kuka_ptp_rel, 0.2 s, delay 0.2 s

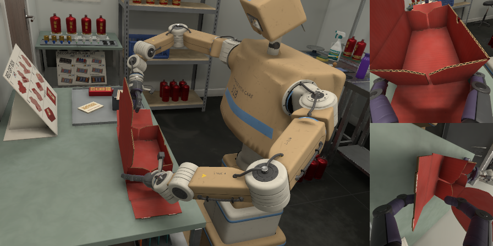R joints 98 60 -110 95 -38 31 41, 445 -248 91, 14 70 -69, -15 71 69, 47, tips 0 -31 132, 0 32 131. L joints 69 38 -89 82 -30 28 132, 443 70 25, 3 -87 -49, -99 2 -10, 126, tips 0 81 141, 0 -89 136. Torso joints 459. Base. Camera 640 884 685, -31 -83 -47, -95 30 10

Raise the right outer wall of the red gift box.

R: PTP_REL {A1 0.10, A2 0.09, A3 0.07, A4 0.16, A5 -0.12, A6 -0.02, A7 0.07}
R: GRIP(47.7)
R: SET_thumb({thumb_x 0.0, thumb_y -0.8, thumb_z -1.1})
L: PTP_REL {A1 0.02, A2 -0.06, A3 -0.01, A4 -0.14, A5 -0.02, A6 0.08, A7 -0.03}
